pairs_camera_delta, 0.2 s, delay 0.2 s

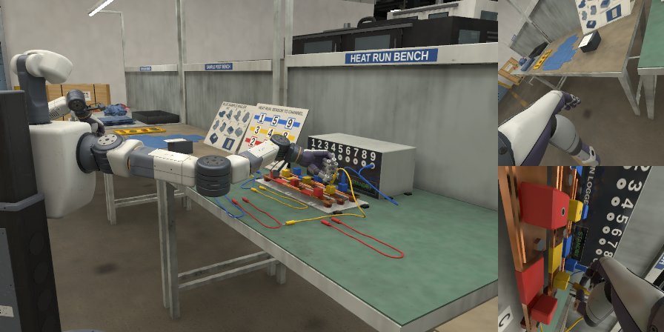R 290 44 1303, 65 60 -48, 70 -21 69, 0, tips 18 35 106, 19 57 108, 6 44 67, -10 42 59, -21 40 54. L -680 -104 1747, 0 97 23, -16 23 -96, 96, tips 15 12 123, 21 -106 124, 4 -106 125, -13 -107 122, -28 -104 102. Base. Camera 1252, 0 -97 -23

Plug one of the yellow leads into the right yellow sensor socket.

R: position x=-4 y=+0 z=+5 rotation rx=+0.0 ry=+0.0 rz=+0.1 grip=-1 thumb thumb_x=+0 thumb_y=+2 thumb_z=-1 index index_x=+0 index_y=-2 index_z=-1 middle middle_x=+0 middle_y=+0 middle_z=+0 ring ring_x=+0 ring_y=+0 ring_z=-1 little little_x=+0 little_y=+0 little_z=+0 | L: position x=+0 y=+0 z=+0 | base forward=+0 left=+0 turn_left=+0.0
